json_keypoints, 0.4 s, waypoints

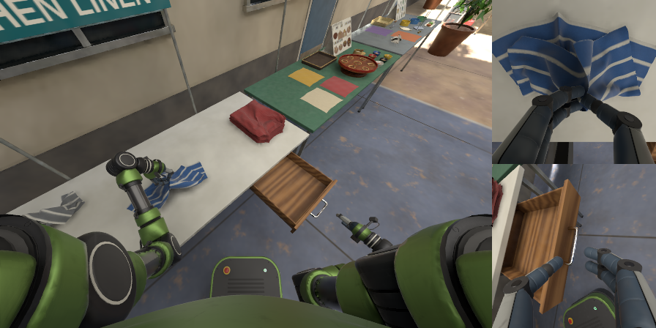R 340 -465 821, 68 8 -73, -44 -76 -48, 32, tips 0 -25 145, 12 23 147, -12 24 146. L 496 401 911, 5 4 -100, 62 -79 0, 0, tips 0 18 142, 12 6 143, -12 7 143. Base. Head 0 55. Camera 104 0 1620, 57 0 -82, 0 -100 0
{"right": {"points": [258.4, -474.5, 909.0, 350.8, -445.5, 833.5, 328.3, -484.7, 808.7], "thumb": [0.0, -25.2, 145.2], "index": [11.5, 23.3, 146.7], "middle": [-11.5, 23.6, 146.5]}, "left": {"points": [490.7, 396.0, 1030.5, 502.4, 393.0, 910.7, 490.0, 408.7, 910.8], "thumb": [0.0, 17.6, 142.3], "index": [11.5, 6.4, 143.1], "middle": [-11.5, 6.7, 142.9]}, "base": [0.0, 0.0, 0.000], "head": [0.000, 0.960]}

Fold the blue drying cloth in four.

{"right": {"points": [258.5, -474.4, 908.9, 351.0, -445.3, 833.6, 328.4, -484.7, 808.5], "thumb": [0.0, -24.9, 145.1], "index": [11.5, 23.7, 146.8], "middle": [-11.5, 23.3, 146.6]}, "left": {"points": [451.1, 359.7, 1003.3, 469.5, 361.9, 884.3, 457.0, 377.6, 884.4], "thumb": [0.0, -7.2, 130.2], "index": [11.5, 23.6, 132.0], "middle": [-11.5, 22.8, 132.2]}, "base": [0.1, 0.0, 0.000], "head": [-0.001, 0.957]}
